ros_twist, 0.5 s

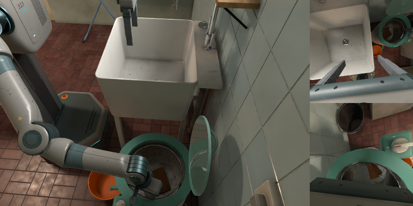R 699 -594 604, 20 -8 -98, -92 33 -21, 0. L 575 -76 1054, 0 0 -100, 0 -100 0, 128. Camera 727 -837 1539, -5 63 -78, 100 8 0

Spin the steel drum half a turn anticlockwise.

right_twist: {linear: {x: 0.005, y: 0.000, z: 0.001}, angular: {x: 0.00, y: 0.00, z: 0.00}}
right_gripper: {position: 0.000}
left_twist: {linear: {x: 0.001, y: 0.000, z: -0.001}, angular: {x: 0.00, y: 0.00, z: 0.00}}
left_gripper: {position: 0.128}
